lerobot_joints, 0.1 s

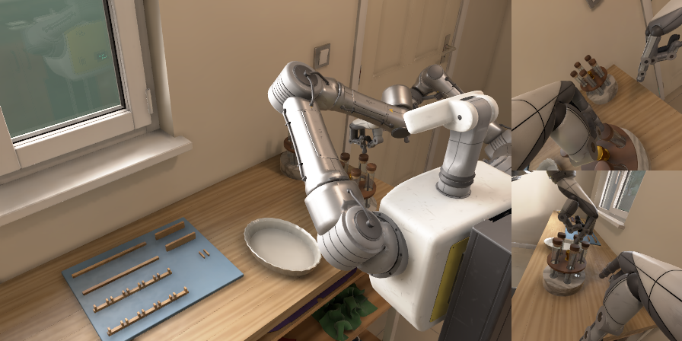R joints 37 65 -5 95 119 -96 -28, 559 -367 1025, -24 28 -93, 35 92 19, 73, tips 9 -10 133, 16 112 134, 7 47 80, -11 43 71. L joints 120 18 -90 109 81 -82 125, 508 -194 1056, -3 -2 -100, -99 -12 3, 0, tips 22 -48 87, 19 -52 134, 6 -47 80, -11 -43 71. Torso joints 669. Base. Camera -424 741 1799, 73 -42 -54, -51 -86 -1
{"right_j1.pos": 37.2, "right_j2.pos": 64.7, "right_j3.pos": -4.8, "right_j4.pos": 95.0, "right_j5.pos": 119.2, "right_j6.pos": -95.7, "right_j7.pos": -28.1, "right_grip.pos": 70, "right_thumb_x.pos": 8.8, "right_thumb_y.pos": -10.0, "right_thumb_z.pos": 132.9, "right_index_x.pos": 16.0, "right_index_y.pos": 111.7, "right_index_z.pos": 134.2, "right_middle_x.pos": 7.1, "right_middle_y.pos": 46.6, "right_middle_z.pos": 79.6, "right_ring_x.pos": -10.6, "right_ring_y.pos": 43.3, "right_ring_z.pos": 71.0, "left_j1.pos": 120.2, "left_j2.pos": 17.5, "left_j3.pos": -89.6, "left_j4.pos": 109.4, "left_j5.pos": 81.1, "left_j6.pos": -82.2, "left_j7.pos": 125.5, "left_grip.pos": 0, "left_thumb_x.pos": 22.5, "left_thumb_y.pos": -47.8, "left_thumb_z.pos": 87.2, "left_index_x.pos": 18.6, "left_index_y.pos": -51.9, "left_index_z.pos": 134.2, "left_middle_x.pos": 6.3, "left_middle_y.pos": -47.4, "left_middle_z.pos": 80.0, "left_ring_x.pos": -10.8, "left_ring_y.pos": -43.2, "left_ring_z.pos": 71.3, "t1.pos": 669.4, "forward.pos": 0.0, "left.pos": 0.0, "turn_left.pos": 0.0}

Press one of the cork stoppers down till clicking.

{"right_j1.pos": 37.1, "right_j2.pos": 64.7, "right_j3.pos": -4.8, "right_j4.pos": 95.0, "right_j5.pos": 119.2, "right_j6.pos": -95.6, "right_j7.pos": -28.1, "right_grip.pos": 70, "right_thumb_x.pos": 8.3, "right_thumb_y.pos": -10.0, "right_thumb_z.pos": 132.9, "right_index_x.pos": 16.0, "right_index_y.pos": 111.9, "right_index_z.pos": 134.1, "right_middle_x.pos": 7.1, "right_middle_y.pos": 46.1, "right_middle_z.pos": 79.5, "right_ring_x.pos": -10.6, "right_ring_y.pos": 43.3, "right_ring_z.pos": 71.1, "left_j1.pos": 121.1, "left_j2.pos": 17.3, "left_j3.pos": -90.5, "left_j4.pos": 111.1, "left_j5.pos": 78.5, "left_j6.pos": -82.9, "left_j7.pos": 128.1, "left_grip.pos": 0, "left_thumb_x.pos": 22.6, "left_thumb_y.pos": -47.5, "left_thumb_z.pos": 87.7, "left_index_x.pos": 18.6, "left_index_y.pos": -49.9, "left_index_z.pos": 134.3, "left_middle_x.pos": 6.3, "left_middle_y.pos": -47.4, "left_middle_z.pos": 79.9, "left_ring_x.pos": -11.0, "left_ring_y.pos": -43.5, "left_ring_z.pos": 71.9, "t1.pos": 669.4, "forward.pos": -0.1, "left.pos": 0.0, "turn_left.pos": 0.0}
